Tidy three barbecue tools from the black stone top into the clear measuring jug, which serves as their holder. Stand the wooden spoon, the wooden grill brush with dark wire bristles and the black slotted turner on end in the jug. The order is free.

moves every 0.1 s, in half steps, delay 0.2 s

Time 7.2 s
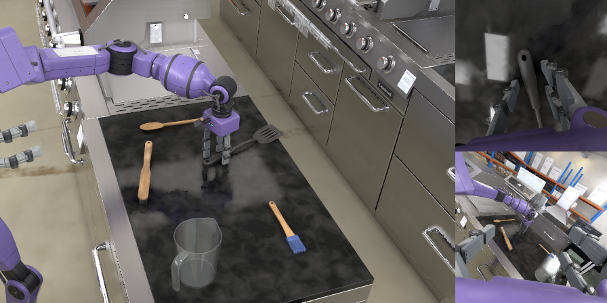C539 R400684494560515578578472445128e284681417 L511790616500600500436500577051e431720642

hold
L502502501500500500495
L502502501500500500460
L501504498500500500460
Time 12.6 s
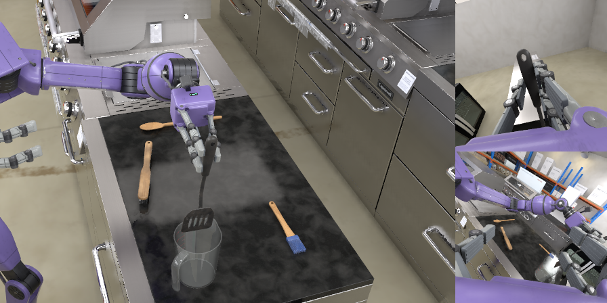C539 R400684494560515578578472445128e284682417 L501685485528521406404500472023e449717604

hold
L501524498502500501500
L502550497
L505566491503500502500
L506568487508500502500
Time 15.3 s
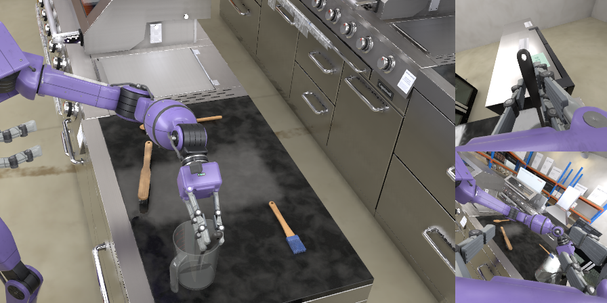C539 R400684494560515578578472445128e284682417 L505734471525546415404500472025e448729593

hold
hold
L501498503
L496488514
L492476528
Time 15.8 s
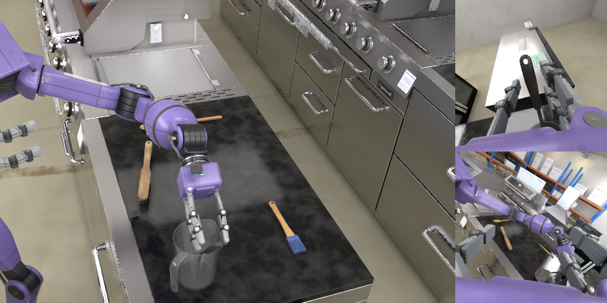C539 R400684494560515578578471445128e284682417 L505734471525546415404500472046e448729593

L489460545
L484448553
L484442553
L486442550
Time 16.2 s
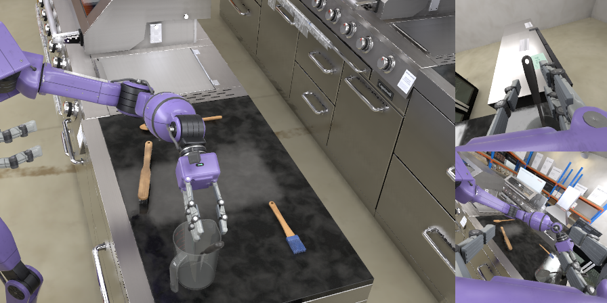C539 R400684494560515578578472445128e284682417 L504729477525546415404500472046e448727599

L489448540
L491456530
L495476516
L500492504
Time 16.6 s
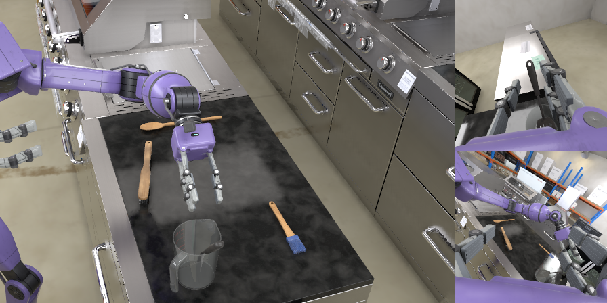C539 R400684494560515578578472445128e284682417 L500716488525546415404500472046e447721608

hold
hold
hold
hold
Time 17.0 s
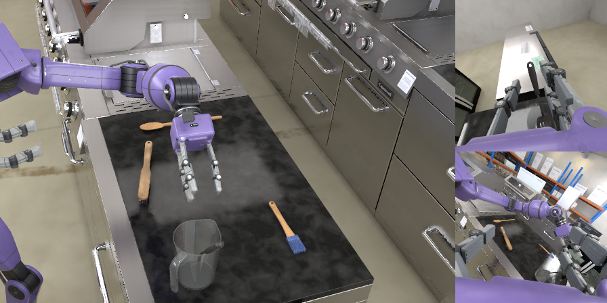C539 R400684494560515578578472445128e284682417 L500713490525546415404500472046e447720610

L498498499
hold
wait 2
L489520521509502501500
L474540545518504502503
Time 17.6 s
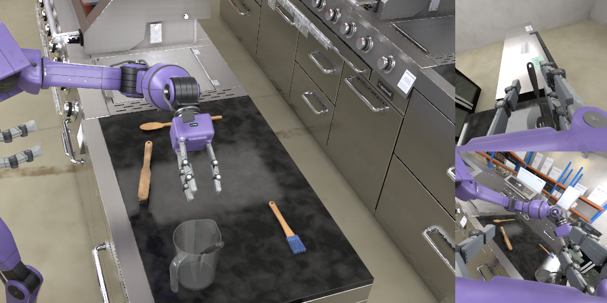C539 R400684494560515578578472445128e284682417 L500713490525546415404500472046e447720610

L466552563524506503500
L459556574527506505504
L456556579529506506500
L455556580529506506503
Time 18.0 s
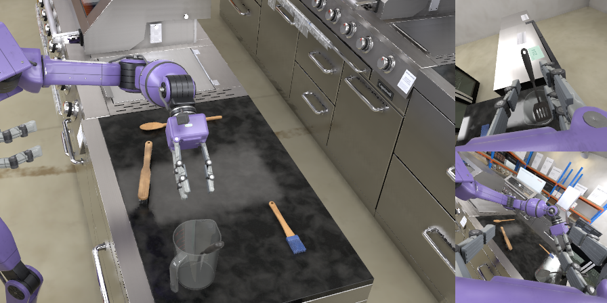C539 R400684494560515578578472445128e284682417 L495720498522556420403502474046e445718617

L455554580530506504500
L454550582530508504500
L453546584531508507500
L450546584531506507503
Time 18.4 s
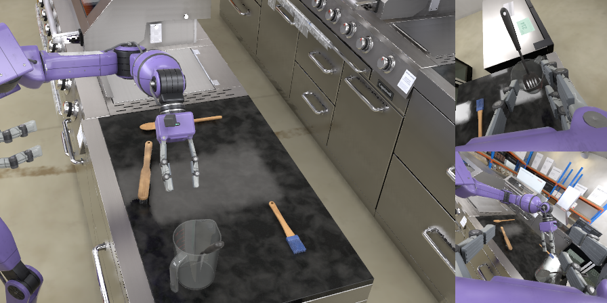C539 R400684494560515578578472445128e284682417 L485732516517572433402504479052e440714630

L449546583529506506500
L449546583530506504500
L450548582530506504500
L452554578529508506500
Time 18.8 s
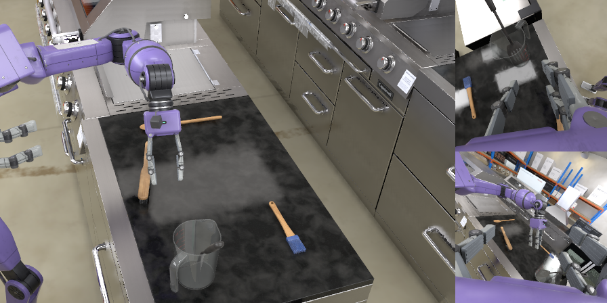C539 R400684494560515578579472445128e284682417 L474742534512586450401504484055e434708641

L456560576531508507500
L461564575534506507503
L467566576534506507500
L471568574534506507500
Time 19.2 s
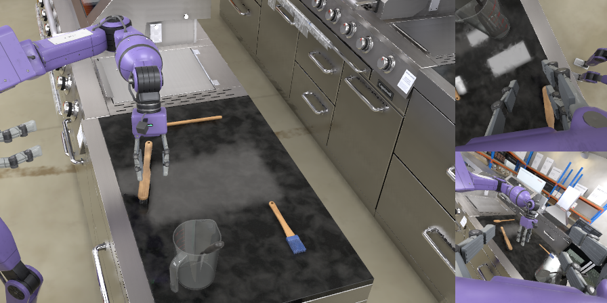C539 R400684494560515578578472445128e284682417 L463754552506595470401503490055e428702648

L479566565530506504500
L487560551524506503500
L491550530515504502500
L496540510
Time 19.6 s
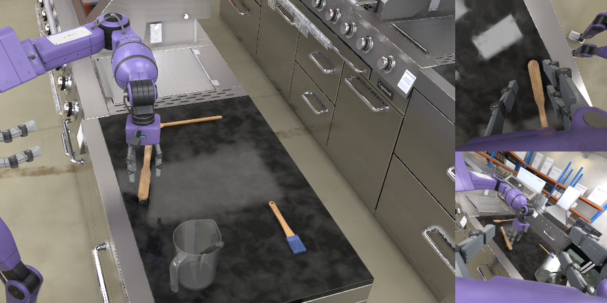C539 R400684494560515578578472445128e284682417 L457769567502600493400501495058e426703650

L499524502
hold
hold
hold
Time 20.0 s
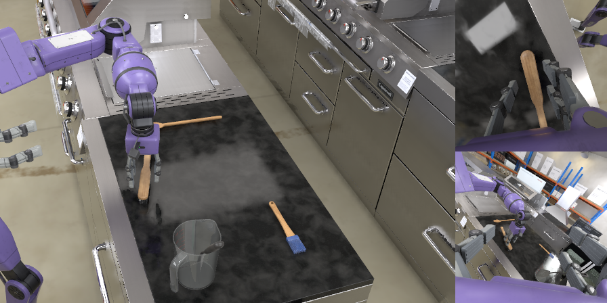C539 R400684494560515578578472445128e284682417 L456778571500600500400500497058e426706650

L497514498
L495528497502498501500
L497530498
L500524500
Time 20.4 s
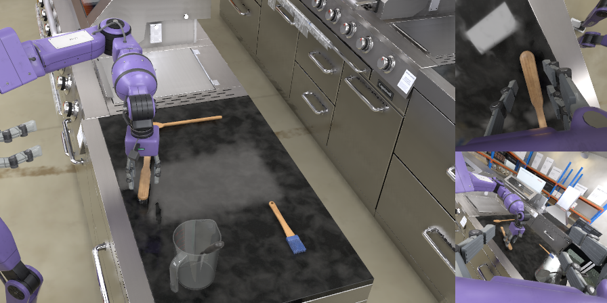C539 R400684494560515578578472445128e284682417 L455780571500600500400500497058e426707650

L500518500
L500512500
hold
hold
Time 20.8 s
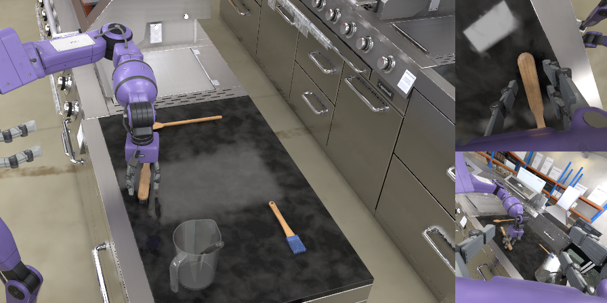C539 R400684494560515578578472445128e284682417 L455785571500600501400500496058e427710649

L500500500500500500460
L500500500500500500460
L500500500500500500460
L500500500500500500460
L500500500500500500460
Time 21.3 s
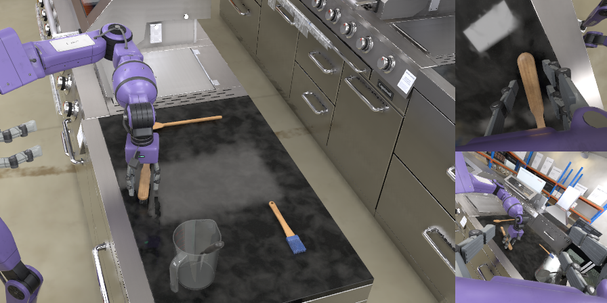C539 R400684494560515578578472445128e284682417 L455785571500600501400500496051e427711649

L500500500500500500470
L500498500
L500492500
L500484500
L500468500
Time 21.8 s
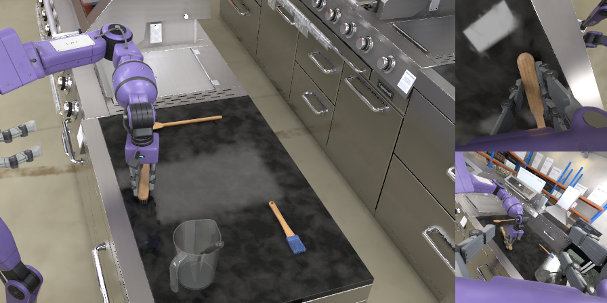C539 R400684494560515578578472445128e284682417 L455785571500600501400500496029e427711649

L500458500
L500470500
L500490500
hold
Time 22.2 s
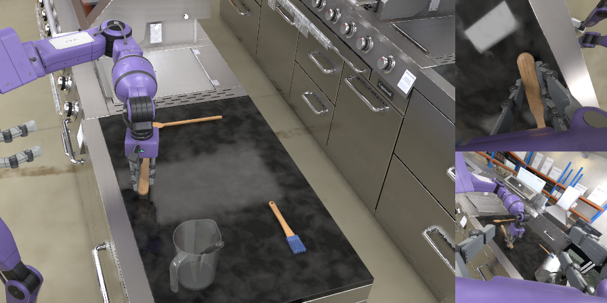C539 R400684494560515578578471445128e284682417 L455778571500600500400500496029e426707650

hold
hold
L502470492497500501500
L508440484493500500500
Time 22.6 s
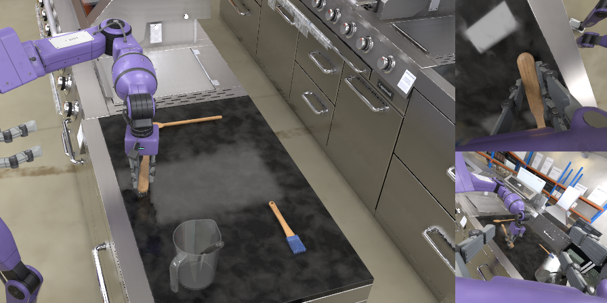C539 R400684494560515578578472445128e284682417 L455778571500600500400500496029e426707650

L517424466483498497500
L525424445473496495500
L530426436467494496500
L532426433464494494500
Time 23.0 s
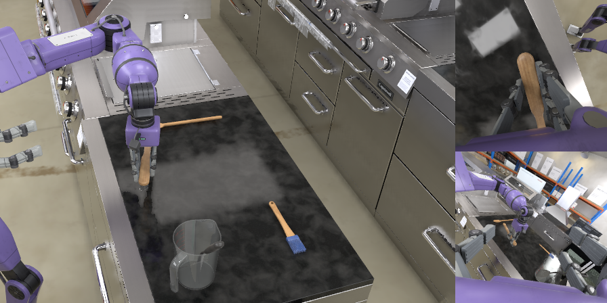C539 R400684494560515578578471445128e284682417 L458765565502600491400501495029e427702650

L533428431464494494500
L535428432465494495500
L536428430465496495500
L536428430466496493500
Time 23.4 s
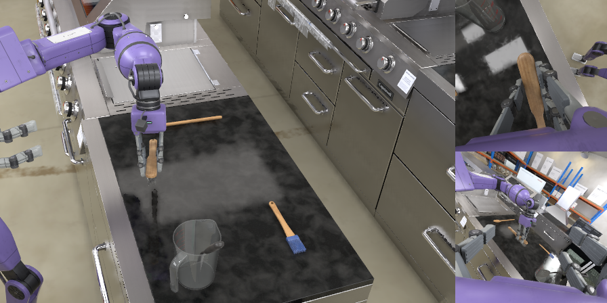C539 R400684494560515578578472445128e284682417 L464751552506595468401503490029e427701649

L536430430466494493500
L536428430465494495500
L538430432465494495500
L540430431466494493500
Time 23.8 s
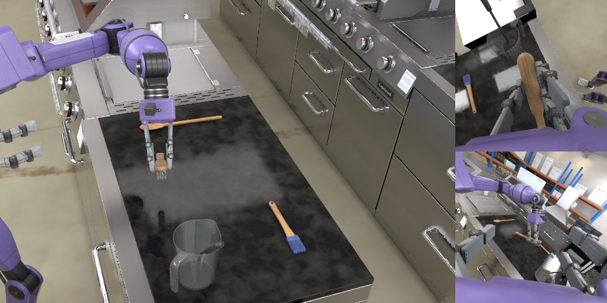C539 R400684494560515578578472445128e284682417 L472735537511583445401504486029e431705645

L540432431468494494500
L539432430466494493500
L540434428466496493500
L542436427466494493500
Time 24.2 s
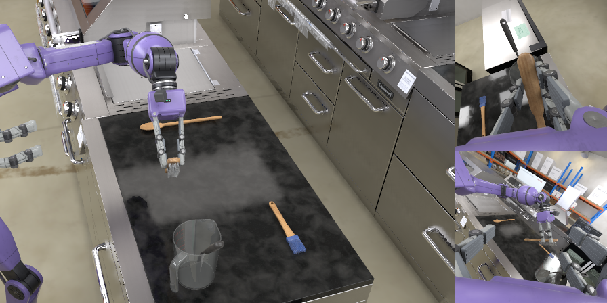C539 R400684494560515578578472445128e284682417 L481719522516566427402503481029e436710637

L543438426464494494500
L542446425464494494500
L539458430468494494500
L532470437473494495500
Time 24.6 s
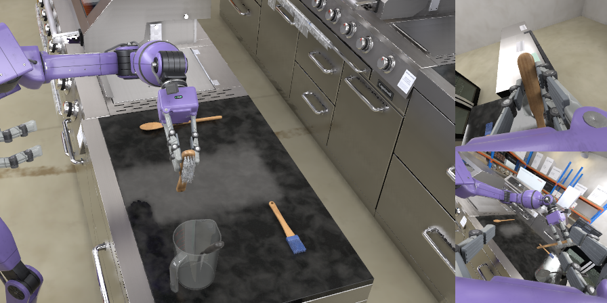C539 R400684494560515578578472445128e284682417 L490705505521545413403501477029e442716625

L524484449480496497500
L517496461488498497500
L510502480494498499500
L503502495
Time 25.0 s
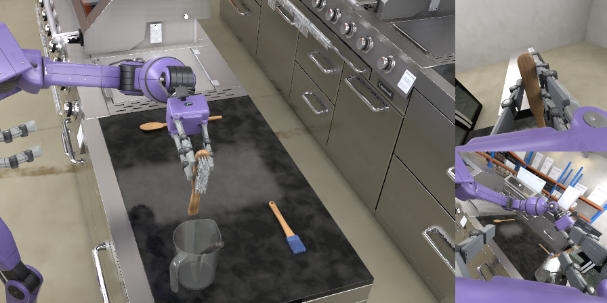C539 R400684494560515578578472445128e284682417 L497698491525526407404499474029e445722614

hold
hold
hold
hold
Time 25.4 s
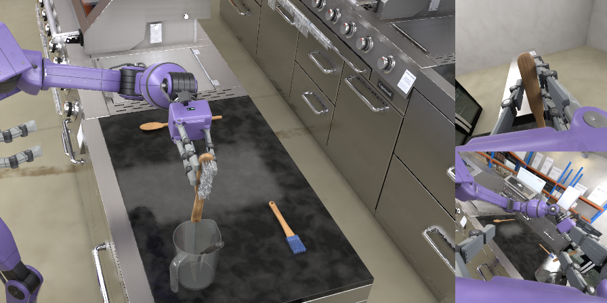C539 R400684494560515578578471445128e284682417 L499698489526523406404499473029e446723611

L500524500
L501548503501500498500
L502562501503500499500
L501566498504500500500
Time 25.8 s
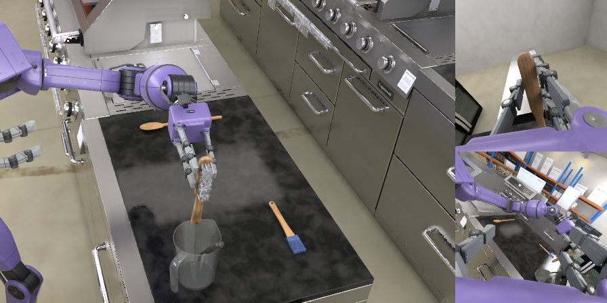C539 R400684494560515578578472445128e284682417 L499703489526523406404500473029e445726612

L500572496508500502500
L501570494508500502500
L501568494508500502500
L501564494508500502500
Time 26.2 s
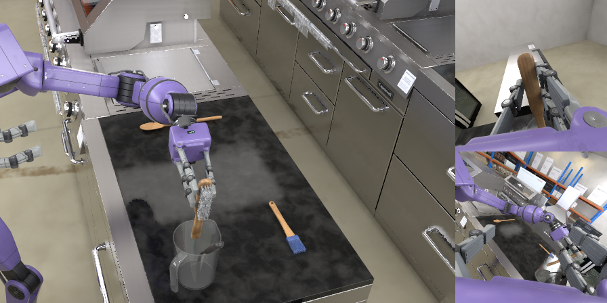C539 R400684494560515578578472445128e284682417 L499716488526527407404500473029e443730613

L501558494508500502500
L501550494508500502500
L501540494506500501500
L501534494506500501500
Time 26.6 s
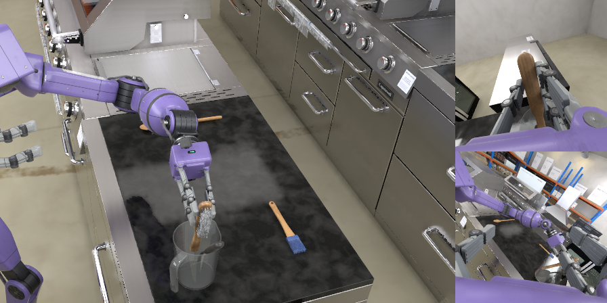C539 R400684494560515578578472445128e284682417 L499730487525533409404499473029e442734612

L502526497
L502518497503500499500
hold
L498502499
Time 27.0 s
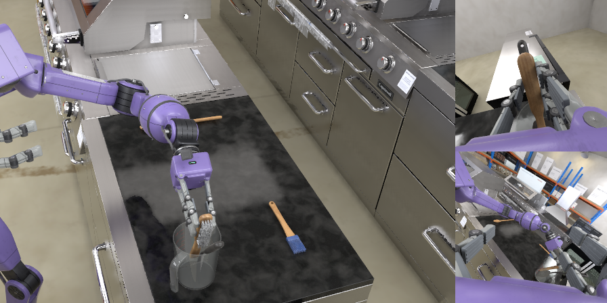C539 R400684494560515578578472445128e284682417 L500737486525537410404500473029e442736611

hold
hold
L502500501500500500523
hold
hold
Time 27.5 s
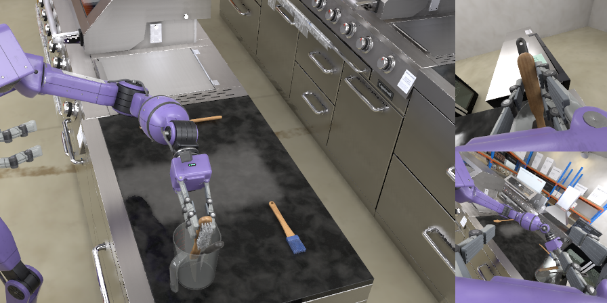C539 R400684494560515578578472445128e284682417 L500738485525537411404500473029e442736610

hold
hold
hold
L499498502
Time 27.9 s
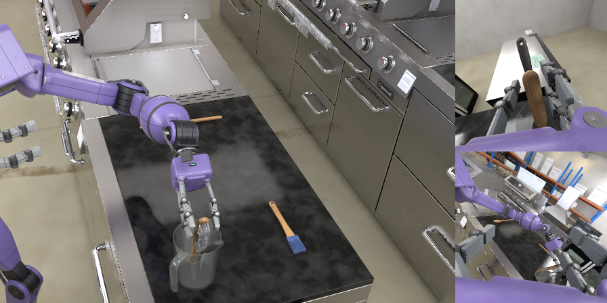C539 R400684494560515578578472445128e284682417 L500738485525537411404500473052e442736610

L496490514
L491480530
L486466545
L484454556
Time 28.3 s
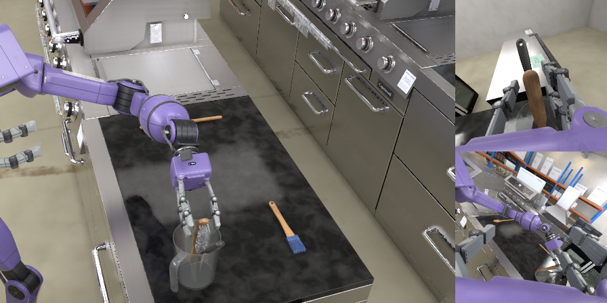C539 R400684494560515578578472445128e284682417 L500737487525537411404500473052e442736612

L483448558
L485446554
L489450545
L492458532
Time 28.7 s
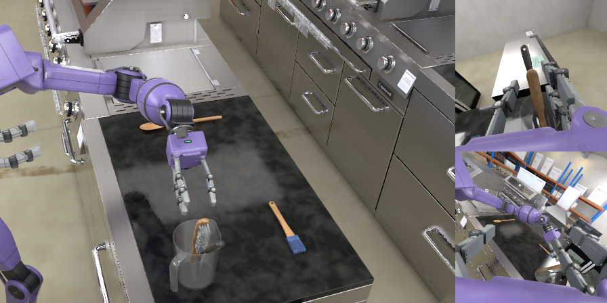C539 R400684494560515578578471445128e284682417 L496728498526537411404500473052e440731622

L495478516
hold
L501500498
hold
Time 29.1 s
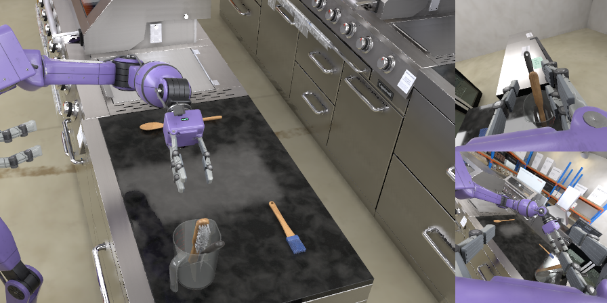C539 R400684494560515578578471445128e284682417 L494719506525537411404500473052e438726629

L497500505502500501503
L486508527507508497503
L475518553511516493504
L465526575518522490500
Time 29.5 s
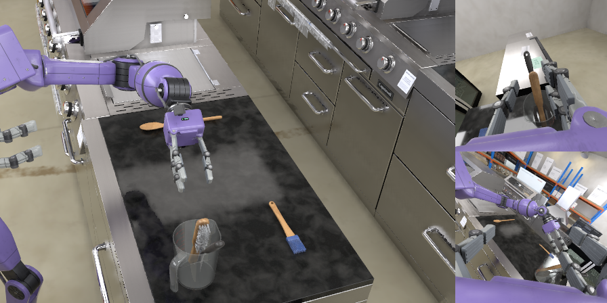C539 R400684494560515578578472445128e284682417 L494719506525538411404500473052e438725629

L458528587522524488504
L458528591523526489500
L459530592522528490506
L461530594522526490500
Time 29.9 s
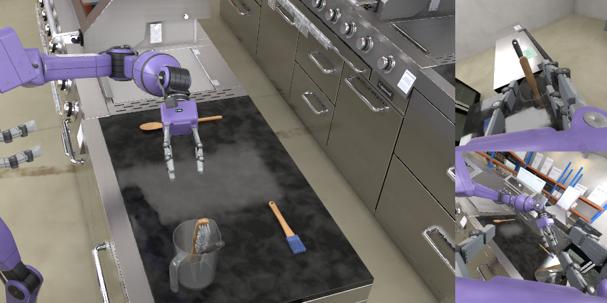C539 R400684494560515578578472445128e284682417 L487724521516547413401510487055e432722640

L461530594523526489500
L463528595523526489500
L465530596522526490505
L466530597522526490500
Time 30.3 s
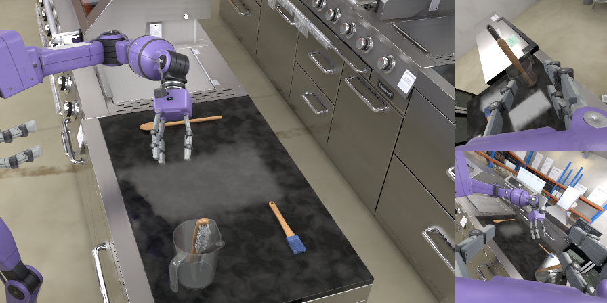C539 R400684494560515578578472445128e284682417 L478730541504560420402518509061e423717652

L466530597522526490500
L468530598522526490500
L470530599522526490504
L472530598522524490500
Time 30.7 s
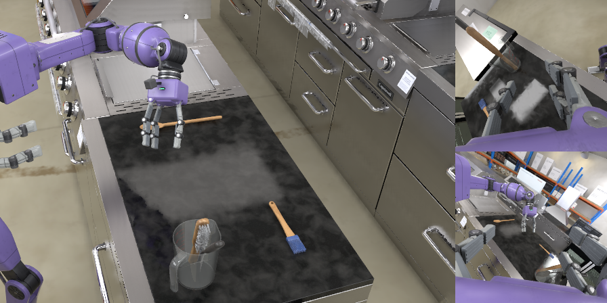C539 R400684494560515578578472445128e284682417 L470737563496572431408523531066e413711661

L472530598522524490500
L474532599523526489500
L476532600523526489504
L477532601522524490500
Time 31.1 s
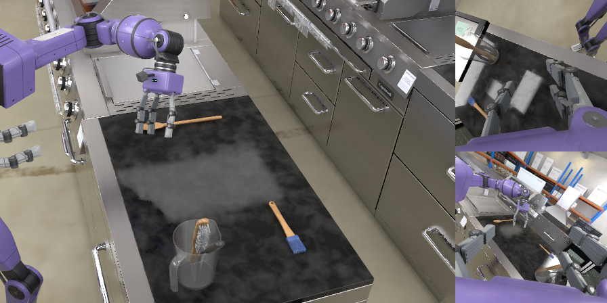C539 R400684494560515578578472445128e284682417 L463744587490584447419524553070e402712669

L479532600522524490500
L481534599522524490500
L483536600522524490500e457492520
L483538600522524490500e453478523
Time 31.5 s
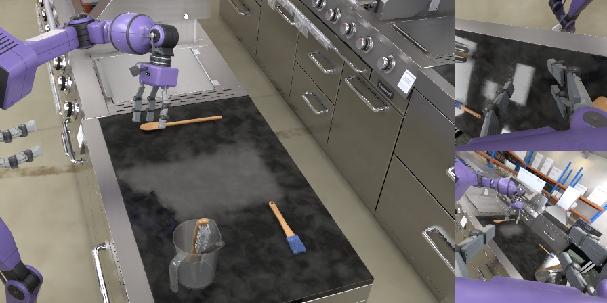C539 R400684494560515578578472445128e284682417 L459750606489591460430522568074e395716672

L483540600523524489500e456492518
L487544598523524489500e456508515
L491546595523524489500
L490556592523524489500
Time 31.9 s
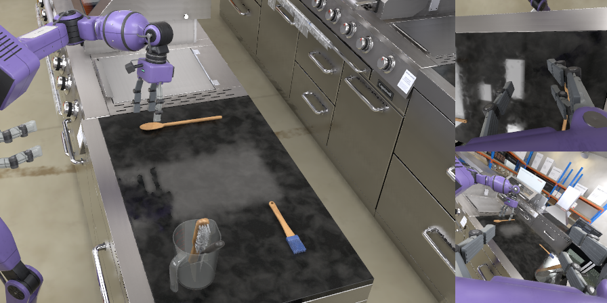C539 R400684494560515578579472445128e284681417 L455758628491597477446515583074e385715676

L492560585522524490500
L494566567519518493500
L497566547511512493500
L498558529508506495500
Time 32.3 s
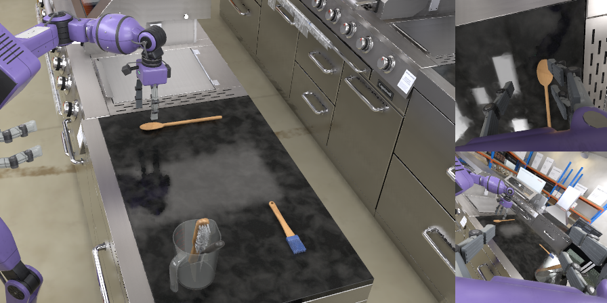C539 R400684494560515578578472445128e284681417 L452770647496600494463504593074e375718679

L499544513
L500526504
hold
L500500500
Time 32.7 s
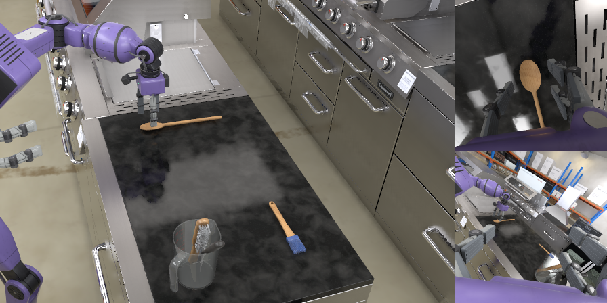C539 R400684494560515578578471445128e284681417 L452782655499600500468500595074e372720679

hold
L500502500
L501514498
L500526496498500499500
L500528496
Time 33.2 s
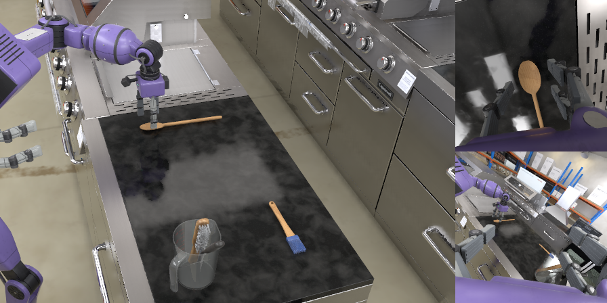C539 R400684494560515578578472445128e284681417 L452784655500600500468500595074e371721679

L501524498
L500518500
L500512500
hold
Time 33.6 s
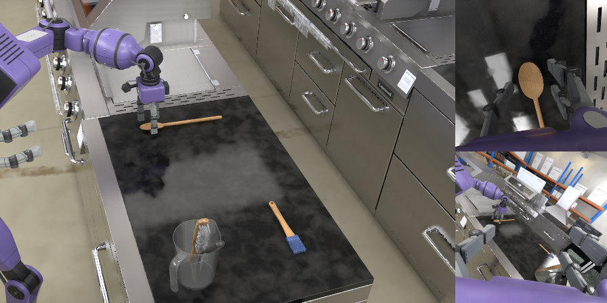C539 R400684494560515578578472445128e284681417 L452790654500600499468500595074e371723678

hold
L500500500501500498460
L500500500500500500460
L500500500500500500460
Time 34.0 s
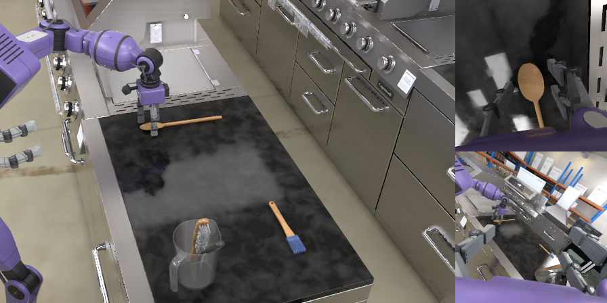C539 R400684494560515578578472445128e284681417 L452791654500600499468500595074e371723678

hold
L500502500500500500460
L500504500500500500460
L500502500500500500490
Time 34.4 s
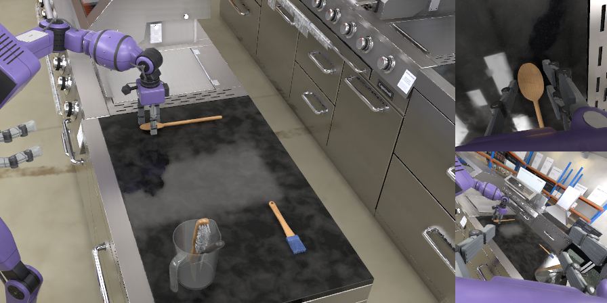C539 R400684494560515578578471445128e284681417 L452790654500600500468500595047e371723678

L499496502500500500490
L499486502500500500490
L500468500
L501458498
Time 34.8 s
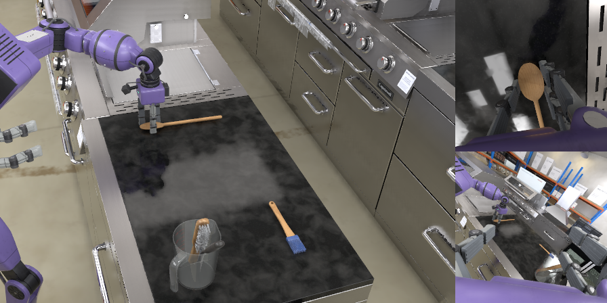C539 R400684494560515578578472445128e284681417 L452790654500600500468500595045e371723679

L501472498
L500492500e500502500
Le498508499
hold
